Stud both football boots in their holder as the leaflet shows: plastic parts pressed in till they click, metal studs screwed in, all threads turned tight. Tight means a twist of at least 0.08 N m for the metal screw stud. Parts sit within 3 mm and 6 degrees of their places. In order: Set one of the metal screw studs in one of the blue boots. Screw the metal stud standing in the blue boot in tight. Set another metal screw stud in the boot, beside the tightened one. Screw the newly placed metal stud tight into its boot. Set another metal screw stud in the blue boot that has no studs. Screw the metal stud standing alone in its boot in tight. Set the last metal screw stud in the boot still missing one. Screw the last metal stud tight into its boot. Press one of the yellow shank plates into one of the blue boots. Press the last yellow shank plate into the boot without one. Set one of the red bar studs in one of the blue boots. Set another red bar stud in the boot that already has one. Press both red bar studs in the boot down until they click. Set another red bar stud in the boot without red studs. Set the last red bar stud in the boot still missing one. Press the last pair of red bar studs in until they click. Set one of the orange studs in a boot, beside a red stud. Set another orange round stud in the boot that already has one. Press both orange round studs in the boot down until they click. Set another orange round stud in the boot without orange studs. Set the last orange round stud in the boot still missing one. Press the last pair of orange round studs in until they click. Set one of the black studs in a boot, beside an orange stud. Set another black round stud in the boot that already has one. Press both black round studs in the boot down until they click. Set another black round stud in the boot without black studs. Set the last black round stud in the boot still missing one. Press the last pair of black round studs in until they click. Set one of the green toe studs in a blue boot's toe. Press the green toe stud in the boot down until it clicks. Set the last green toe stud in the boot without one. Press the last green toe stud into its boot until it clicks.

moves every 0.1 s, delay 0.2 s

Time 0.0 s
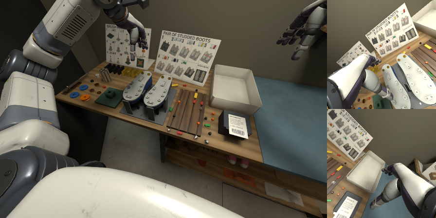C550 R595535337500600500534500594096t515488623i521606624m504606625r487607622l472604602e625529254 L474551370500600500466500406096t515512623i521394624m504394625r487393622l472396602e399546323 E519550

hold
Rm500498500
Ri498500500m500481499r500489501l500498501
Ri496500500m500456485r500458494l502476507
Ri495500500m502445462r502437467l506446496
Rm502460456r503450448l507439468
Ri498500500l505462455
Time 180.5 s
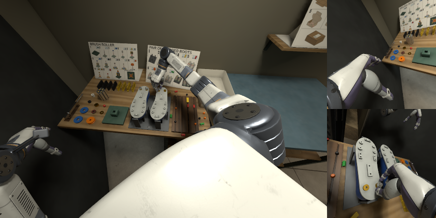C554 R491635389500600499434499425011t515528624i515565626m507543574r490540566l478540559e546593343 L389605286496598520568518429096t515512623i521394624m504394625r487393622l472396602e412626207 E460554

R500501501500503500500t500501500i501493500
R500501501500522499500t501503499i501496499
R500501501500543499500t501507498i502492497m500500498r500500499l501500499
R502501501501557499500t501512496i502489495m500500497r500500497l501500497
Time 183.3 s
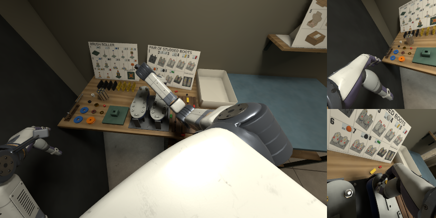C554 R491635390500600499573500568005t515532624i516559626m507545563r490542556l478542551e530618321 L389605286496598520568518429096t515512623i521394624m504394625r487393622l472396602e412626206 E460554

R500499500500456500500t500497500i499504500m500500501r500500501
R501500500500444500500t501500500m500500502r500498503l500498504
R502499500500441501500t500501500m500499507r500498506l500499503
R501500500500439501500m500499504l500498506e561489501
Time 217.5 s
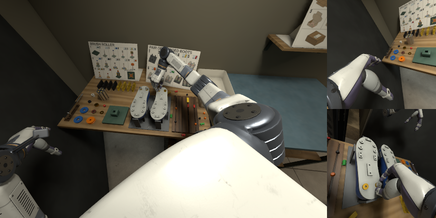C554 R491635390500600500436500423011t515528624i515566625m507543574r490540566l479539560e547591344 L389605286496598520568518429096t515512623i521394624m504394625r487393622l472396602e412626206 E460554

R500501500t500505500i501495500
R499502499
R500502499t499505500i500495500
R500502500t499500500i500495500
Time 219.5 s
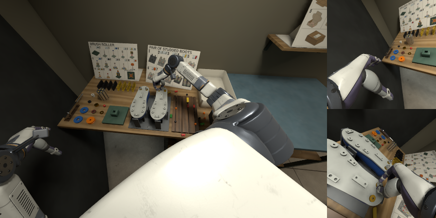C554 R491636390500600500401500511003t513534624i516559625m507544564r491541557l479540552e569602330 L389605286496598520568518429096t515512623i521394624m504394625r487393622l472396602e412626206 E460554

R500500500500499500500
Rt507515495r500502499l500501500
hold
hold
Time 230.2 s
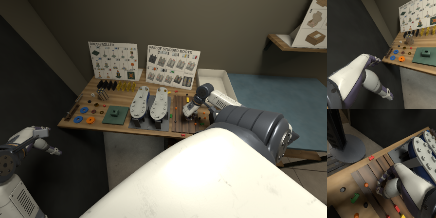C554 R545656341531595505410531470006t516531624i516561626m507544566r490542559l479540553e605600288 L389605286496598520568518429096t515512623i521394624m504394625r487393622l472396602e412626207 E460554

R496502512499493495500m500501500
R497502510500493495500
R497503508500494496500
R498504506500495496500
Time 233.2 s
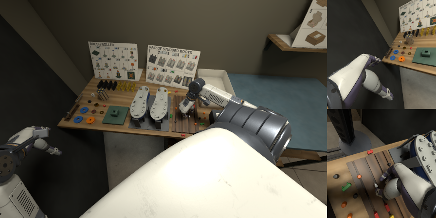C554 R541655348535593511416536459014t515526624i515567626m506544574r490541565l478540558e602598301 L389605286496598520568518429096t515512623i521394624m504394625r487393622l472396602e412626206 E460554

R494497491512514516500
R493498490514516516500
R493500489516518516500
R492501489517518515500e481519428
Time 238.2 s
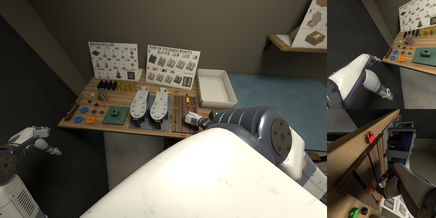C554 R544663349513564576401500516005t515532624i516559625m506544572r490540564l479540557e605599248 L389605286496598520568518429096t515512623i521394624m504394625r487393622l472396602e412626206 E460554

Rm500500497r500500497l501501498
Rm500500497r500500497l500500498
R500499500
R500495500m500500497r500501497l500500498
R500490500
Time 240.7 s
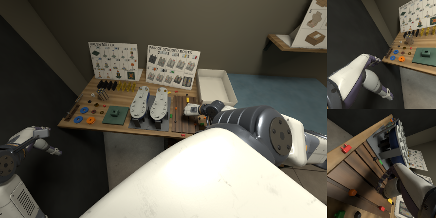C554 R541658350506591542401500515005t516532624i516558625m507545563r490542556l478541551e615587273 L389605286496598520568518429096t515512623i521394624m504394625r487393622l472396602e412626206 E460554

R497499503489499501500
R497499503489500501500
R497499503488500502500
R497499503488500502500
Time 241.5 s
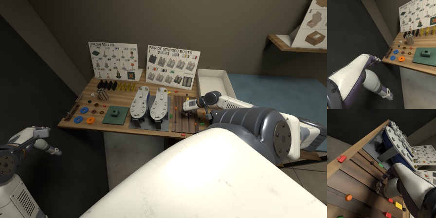C554 R538657351502599513401500513005t516532624i516558625m507545563r490542556l478541551e614587286 L389605286496598520568518429096t515512623i521394624m504394625r487393622l472396602e412626206 E460554

R496500503487500502500
R496500504486499502500
R496501504486499501500
R496501504486500502500
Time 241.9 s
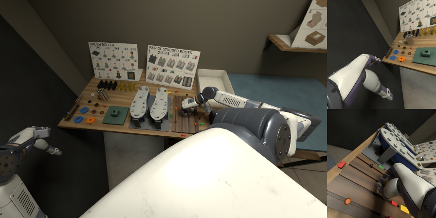C554 R537657351499600496401500513005t515532624i516558625m507545563r490543556l478541551e612586294 L389605286496598520568518429096t515512623i521394624m504394625r487393622l472396602e412626206 E460554

R496501504485500502500
R496501504485500502500
R496502504485499501500
R496502504485499501500
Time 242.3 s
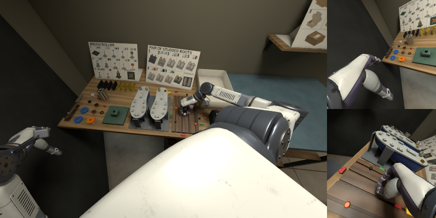C554 R535658352497597477401500513005t515532624i516558625m507545563r490543556l478541551e608587302 L389605286496598520568518429096t515512623i521394624m504394625r487393622l472396602e412626206 E460554

R496502504484499502500
R496503504484500502500
R497504503484500501500
R497505503485499501500
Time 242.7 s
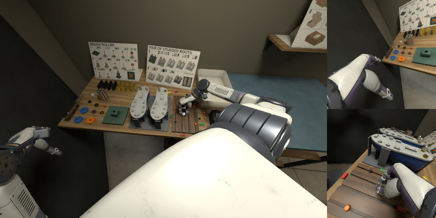C554 R533658353495590457401500511005t515532624i516558625m507545563r490543556l478541551e602590310 L389605286496598520568518429096t515512623i521394624m504394625r487393622l472396602e412626206 E460554

R497506502487499501500
R498508502491500501500
R499506501495500500500
hold
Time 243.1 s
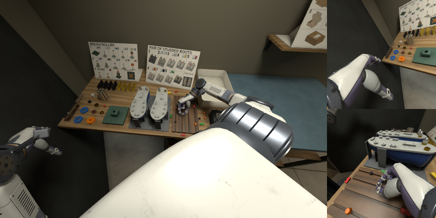C554 R532660353493580440401500511005t515532624i516558625m507545563r490543556l478541551e594596315 L389605286496598520568518429096t515512623i521394624m504394625r487393622l472396602e412626206 E460554

hold
hold
hold
hold
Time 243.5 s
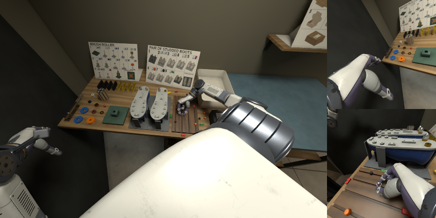C554 R532661353493577436401500511005t515532624i516558625m507545563r490543556l478541551e592598316 L389605286496598520568518429096t515512623i521394624m504394625r487393622l472396602e412626206 E460554

R500501501
R500503501499500500500
R500505501
R500506500
R500505500
hold
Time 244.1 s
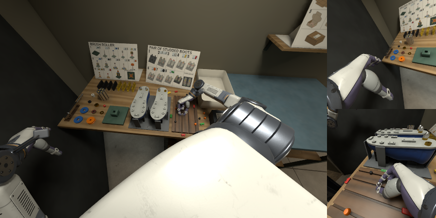C554 R532662354493576436401500511005t515532624i516558625m507545563r490543556l478541551e591599316 L389605286496598520568518429096t515512623i521394624m504394625r487393622l472396602e412626206 E460554

hold
hold
Rt500508498i501493498
Rt501500500i500499500
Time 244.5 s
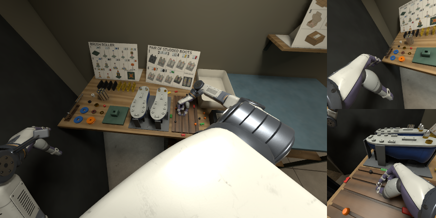C554 R532663354493576436401500510005t515532624i516558625m507545563r490543556l478541551e590599316 L389605286496598520568518429096t515512623i521394624m504394625r487393622l472396602e412626206 E460554

Rt500498500i500502500
Rt500496500i500504500
Rt499494500i499508500m500500502r500499502l500499502
Rt499494500i499507500m500498506r500498506l501497503
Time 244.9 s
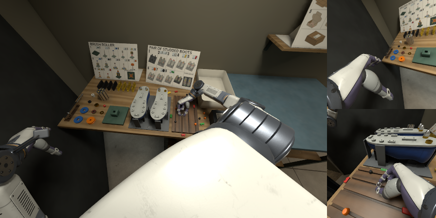C554 R532663354493576436401500511008t515530624i516561626m507545563r490543556l478541551e590599316 L389605286496598520568518429096t515512623i521394624m504394625r487393622l472396602e412626206 E460554

Rt500495500i500504500m500499504r500499504l500498505
Rt500496500m500499506l500499503
R500501500m500500505r500499505l500500502
Rt500501500m500500505r500499505l501500502
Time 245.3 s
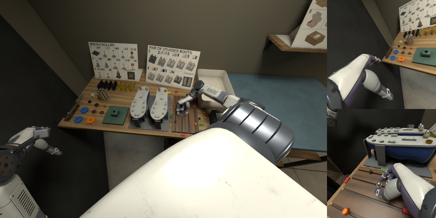C554 R532663354493576436401500511017t515524624i515568626m507544568r490541560l478539555e590599316 L389605286496598520568518429096t515512623i521394624m504394625r487393622l472396602e412626206 E460554

R500498500
R500493500501500500500t500502500i500497499m499500502r500500502l501500503
R500489500504500500500t500506499i500493498m499500500r500500499l500500501
R500489499508500500500t500502500i499500500m500500501r500500501l500500502
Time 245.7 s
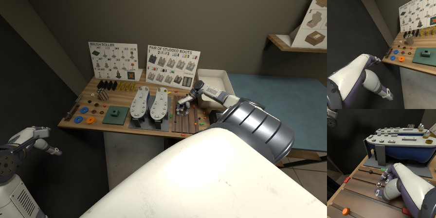C554 R532663354493576436401500511017t515524624i516568626m507544573r490540565l479539557e590599316 L389605286496598520568518429096t515512623i521394624m504394625r487393622l472396602e412626206 E460554

R501490498511500499500m500500501
R502491497513500499500
R502492497514500499500i500501500
R502492497516500499500e522479489
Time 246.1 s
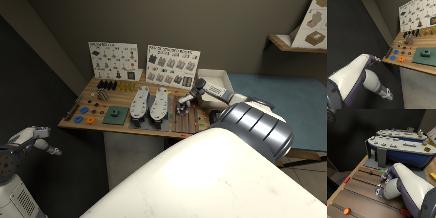C554 R532659354494583445401500511013t515527624i515567626m506543574r490540566l479539560e596595314 L389605286496598520568518429096t515512623i521394624m504394625r487393622l472396602e412626206 E460554

R501492497517500498500
R502492496519500498500
R502493495520500499500
R502494495522500499500
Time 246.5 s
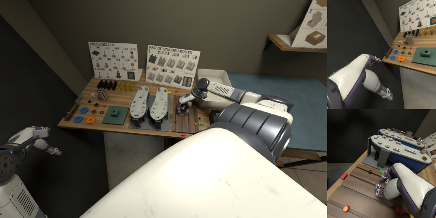C554 R533656353497593464401500510014t515526624i515567625m506543574r490540566l479539560e604587310 L389605286496598520568518429096t515512623i521394624m504394625r487393622l472396602e412626206 E460554

R502496496521500498500
R501498496518501498500
R501500498513500499500
R500500499
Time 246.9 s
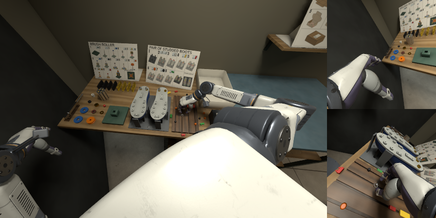C554 R534654353499600492401500511014t515526624i515567625m506543574r490540566l479539560e611583301 L389605286496598520568518429096t515512623i521394624m504394625r487393622l472396602e412626207 E460554

R500500500502500500500
hold
hold
R499501500500494500500
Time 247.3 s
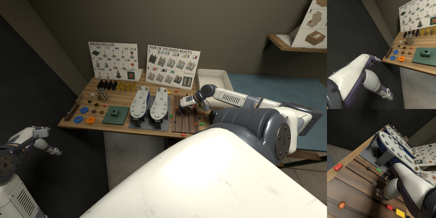C554 R534654352500600500401500511014t515526624i515567625m506543574r490540566l479539560e612583297 L389605286496598520568518429096t515512623i521394624m504394625r487393622l472396602e412626206 E460554

R497502499500487500500
R497503500500482500500
R497504500499480500500
R498505500499480500500e492496521
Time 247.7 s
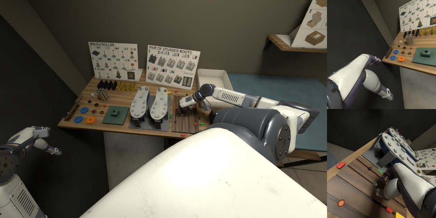C554 R533655352500600501400500500014t515526624i515567625m506543574r490540566l479539560e612583299 L389605286496598520568518429096t515512623i521394624m504394625r487393622l472396602e412626207 E460554

R499507500500482500500
R500512500500487500500
R499516500500492500500
R499516500
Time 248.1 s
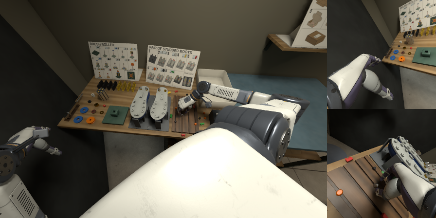C554 R533657352500600500403500475014t515526624i515567625m506543574r490540566l479539560e609582306 L389605286496598520568518429096t515512623i521394624m504394625r487393622l472396602e412626207 E460554

R500513500
R500508500
hold
hold
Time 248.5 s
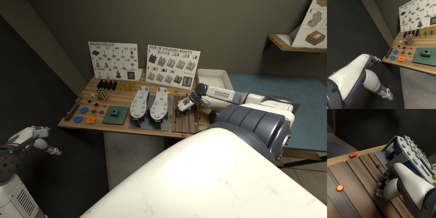C554 R532663352500600500404500470014t515526624i515567625m506543574r490540566l479539560e606585308 L389605286496598520568518429096t515512623i521394624m504394625r487393622l472396602e412626207 E460554

hold
Rt500505500i500496500
hold
Ri500495500
R501501500t500504500i501495500
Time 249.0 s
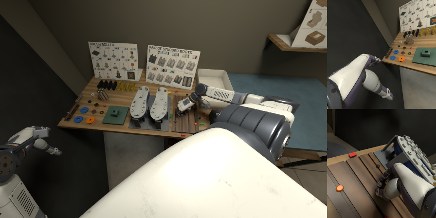C554 R532663352500600500404500471011t515528624i515565625m506543574r490540566l479539560e606586308 L389605286496598520568518429096t515512623i521394624m504394625r487393622l472396602e412626207 E460554

Rt500504500i501494500
Ri501494500
Rt499499500
Rt500504499i501494498m500500499r500500499l500500499
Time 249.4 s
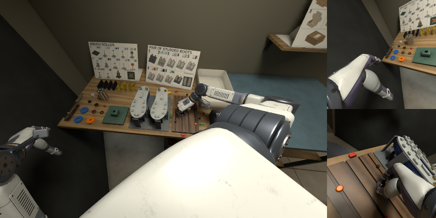C554 R532663352499600500404499471005t515533624i516562626m506543574r490540566l479539560e606586308 L389605286496598520568518429096t515512623i521394624m504394625r487393622l472396602e412626207 E460554

Rt501510497i501490496m500500497r500500497l500500498
Rt502514495i502488495l501500497
Rm500500497r500500497l501501497
Rt501513496i502488496m500500497r500500497
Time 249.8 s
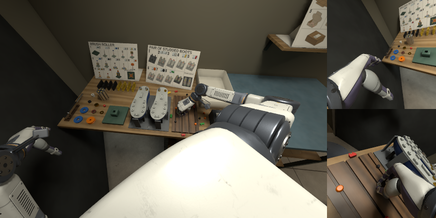C554 R532663352499600500404499471003t515533624i516559625m506544573r490540564l478539558e606586308 L389605286496598520568518429096t515512623i521394624m504394625r487393622l472396602e412626207 E460554

Rt501512497m500500497r500500497l501501498
Rm500500497r500500497l500500498
hold
Rm500500497r500501497l500500498
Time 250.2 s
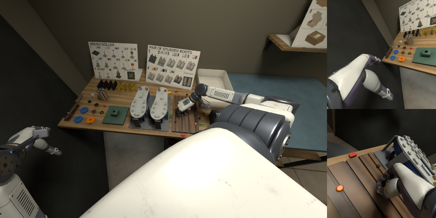C554 R532663352500600500404500471003t515534624i516559625m506544569r490540561l479540555e606586308 L389605286496598520568518429096t515512623i521394624m504394625r487393622l472396602e412626207 E460554

R500498500
R500492500t502512496m500500497r500501498l500501498
R498484502
R495478506m500501498r500501498
R489472513500501499500
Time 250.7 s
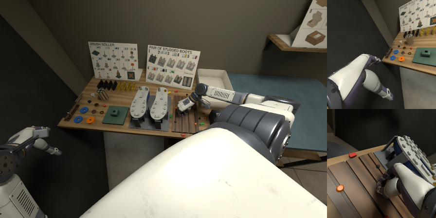C554 R532662352500600500404500471003t515534624i516560625m506544566r490541558l479540553e607585307 L389605286496598520568518429096t515512623i521394624m504394625r487393622l472396602e412626207 E460554

R481466522m500501498r499501499l500501499
R474462531500502500500
R469460537500502500500
R467461540500502500500e470512529
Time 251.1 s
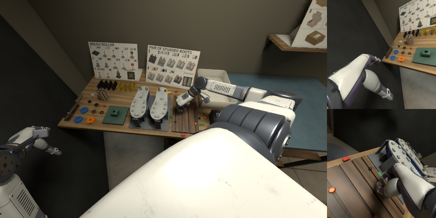C554 R528651357501600500404501471003t515534624i516560625m506545563r490542556l478541552e605581312 L389605286496598520568518429096t515512623i521394624m504394625r487393622l472396602e412626207 E460554

R465462542500502500500e461524528
R463467543500503500500
R461472545500503500500
R466484540
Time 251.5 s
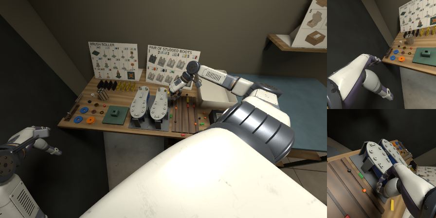C554 R516636372501600500403500474003t515534624i516560625m506545562r490542556l478542551e595584324 L389605286496598520568518429096t515512623i521394624m504394625r487393622l472396602e412626207 E460554

R475500528501501500500
R487509515501501500500
R495507506
hold
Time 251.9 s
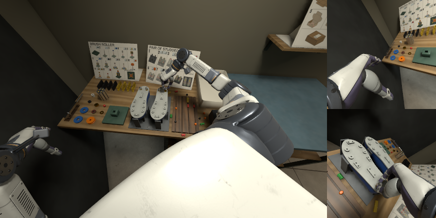C554 R504630387501600499403501477003t515534624i516560625m506545562r490542556l478542551e577590334 L389605286496598520568517429096t515512623i521394624m504394625r487393622l472396602e412626206 E460554

hold
hold
hold
R501502500500500503500
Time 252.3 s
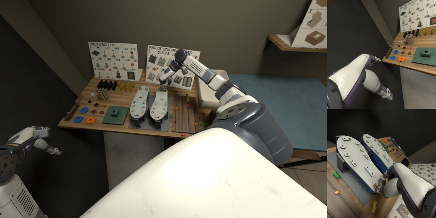C554 R502632389501600500403501477003t515534624i516560625m506545562r490542556l478542551e575591335 L389605286496598520568518429096t515512623i521394624m504394625r487393622l472396602e412626207 E460554

R502505500500500505500
R503506500500500505500
R501505500
R500504500
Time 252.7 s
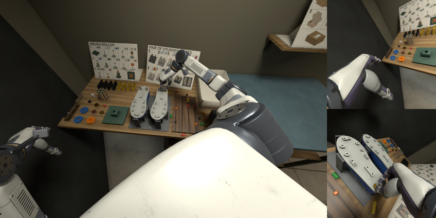C554 R502633389498600500403498477003t515534624i516560625m506545562r490542556l478542551e576592334 L389605286496598520568518429096t515512623i521394624m504394625r487393622l472396602e412626207 E460554

R499502499
hold
R499500500
R499500501
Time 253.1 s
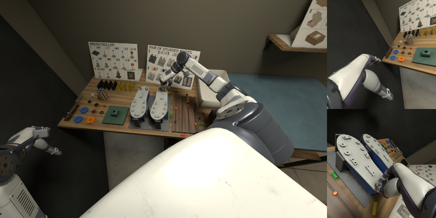C554 R503634388495600500403495477003t515534624i516559625m506545562r490542556l478542551e576593333 L389605286496598520568518429096t515512623i521394624m504394625r487393622l472396602e412626206 E460554

R500501502
R501501501
R502500500
R501500500
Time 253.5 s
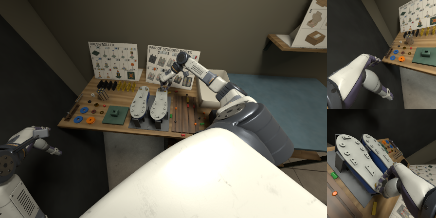C554 R502634389495600500403495477003t516534624i516560625m506545562r490542556l478542551e576593333 L389605286496598520568518429096t515512623i521394624m504394625r487393622l472396602e412626207 E460554

R500501500
hold
hold
R500501500499520499500
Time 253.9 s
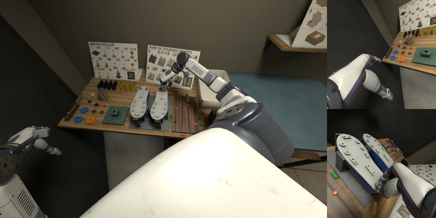C554 R503634389495600500403495477003t516534624i516560625m506545562r490542556l478542551e576593333 L389605286496598520568518429096t515512623i521394624m504394625r487393622l472396602e412626207 E460554

R500501500498540499500
R500501499498551500500
R499502499498552501500e524504478
R499502500498552501500e512514479
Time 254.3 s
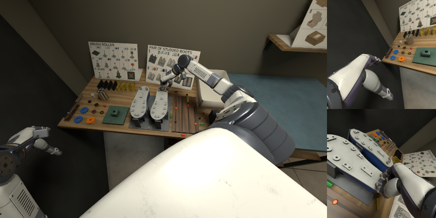C554 R503635389497600500401497510003t516534624i516560625m506545562r490542556l478542551e581592330 L389605286496598520568518429096t515512623i521394624m504394625r487393622l472396602e412626207 E460554

R499502500498551500500
R499502500498552500500t503511497i501489497r500501500e491526486
R499502500498553500500
R499502500498554500500
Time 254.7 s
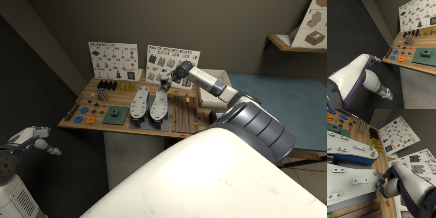C554 R502635389496600499429497571003t515534624i516559625m506545562r490542556l478542551e587596323 L389605286496598520568518429096t515512623i521394624m504394625r487393622l472396602e412626207 E460554

R499502500498554499500
R499503500498554499500
R499503500497554499500
R499503500497555499500
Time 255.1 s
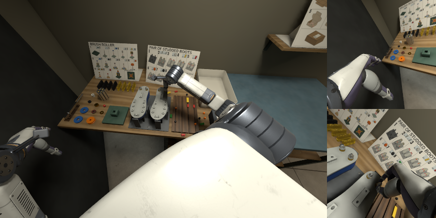C554 R502635389494600500494499600003t515534624i516559626m506545562r490543556l478542551e577608320 L389605286496598520568518429096t515512623i521394624m504394625r487393622l472396602e412626207 E460554

R498503499497553499500
R498502499498538499500
R498503499498518499500
hold
